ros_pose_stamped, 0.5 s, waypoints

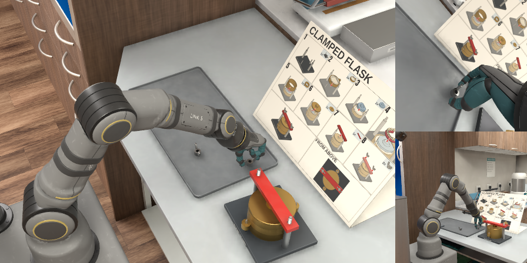R 551 31 25, 0 1 -100, 100 0 0, 19, tips 13 17 104, 13 61 105, 5 37 59. Base. Camera 27 -698 1038, 32 62 -72, 89 -46 0
pose: {position: {x: 0.5514, y: 0.0305, z: 0.0252}, orientation: {x: -0.707, y: -0.707, z: 0.000, w: 0.003}}
gripper: {position: 0.0192}
thumb: {thumb_x: 0.0129, thumb_y: 0.0172, thumb_z: 0.1042}
index: {index_x: 0.0131, index_y: 0.0611, index_z: 0.1049}
middle: {middle_x: 0.0053, middle_y: 0.0368, middle_z: 0.0585}
base: {forward: 0.0000, left: 0.0000, turn_left: 0.000}

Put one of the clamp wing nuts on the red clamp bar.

pose: {position: {x: 0.5465, y: 0.0092, z: 0.1090}, orientation: {x: -0.707, y: -0.707, z: 0.002, w: -0.002}}
gripper: {position: 0.0045}
thumb: {thumb_x: 0.0139, thumb_y: 0.0278, thumb_z: 0.1021}
index: {index_x: 0.0141, index_y: 0.0511, index_z: 0.1029}
middle: {middle_x: 0.0053, middle_y: 0.0369, middle_z: 0.0541}
base: {forward: 0.0001, left: -0.0008, turn_left: -0.001}
